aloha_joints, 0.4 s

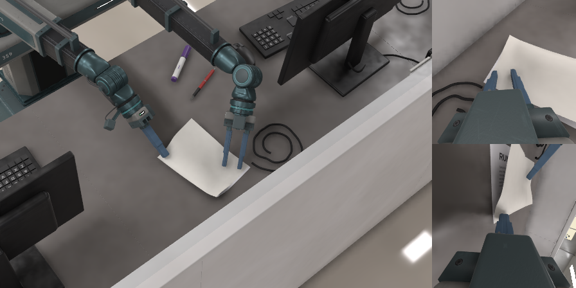R joints -12 45 35 -6 -37 -82, 710 -47 23, 79 10 -60, 60 6 80, 0. L joints 4 122 157 45 -63 -65, 846 82 15, 50 -59 -63, -76 -65 0, 30. Torso joints 497. Camera 1523 -609 1630, -39 36 -84, 63 78 4
[0.078, 0.122, 0.157, 0.781, -1.098, -1.136, 0.37, -0.205, 0.045, 0.035, -0.098, -0.646, -1.430, 0.00, 0.497]

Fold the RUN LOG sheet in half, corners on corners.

[0.076, 0.123, 0.158, 0.774, -1.100, -1.131, 0.37, -0.201, 0.046, 0.036, -0.083, -0.660, -1.438, 0.00, 0.496]
